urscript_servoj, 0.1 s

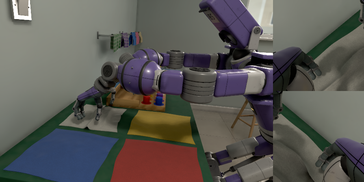R joints 127 -1 -90 46 64 -62 46, 730 62 42, 0 0 -100, 99 13 0, 48, tips 15 16 124, 21 78 125, 4 79 125, -13 79 122. L joints 127 39 -90 64 77 -54 22, 737 241 42, 0 0 -100, -99 13 0, 48, tips 15 -15 124, 21 -78 125, 4 -78 125, -13 -79 122. Torso joints 236. Base. Camera 460 949 385, 13 -95 -29, -99 -15 6
servoj([2.2199, -0.0162, -1.5793, 0.8077, 1.1188, -1.0778, 0.8088]) # right
rq_move(129) # right
set_thumb([0.015, 0.016, 0.124]) # right
set_index([0.021, 0.078, 0.125]) # right
set_middle([0.004, 0.079, 0.125]) # right
set_ring([-0.013, 0.079, 0.122]) # right
servoj([2.2196, 0.6779, -1.5774, 1.1154, 1.3439, -0.9430, 0.3862]) # left
rq_move(128) # left
set_thumb([0.015, -0.015, 0.124]) # left
set_index([0.021, -0.078, 0.125]) # left
set_middle([0.004, -0.078, 0.125]) # left
set_ring([-0.013, -0.079, 0.122]) # left
set_torso([0.236])
set_base([0.000, 0.000, 0.0000])

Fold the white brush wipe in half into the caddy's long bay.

servoj([2.2005, -0.0115, -1.5864, 0.8139, 1.0974, -1.0555, 0.8238]) # right
set_middle([0.004, 0.078, 0.125]) # right
servoj([2.2004, 0.6802, -1.5794, 1.1203, 1.3238, -0.9171, 0.3972]) # left
rq_move(127) # left
